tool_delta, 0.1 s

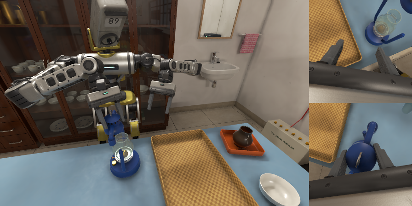R -146 321 398, 32 87 -39, -77 -1 -64, 56. L 19 343 518, -22 77 -60, -94 0 35, 73. Base. Camera 581, 0 51 86, 100 -1 0

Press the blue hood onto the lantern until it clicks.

R495483520500500500490 L500500500500500500500 B500500500
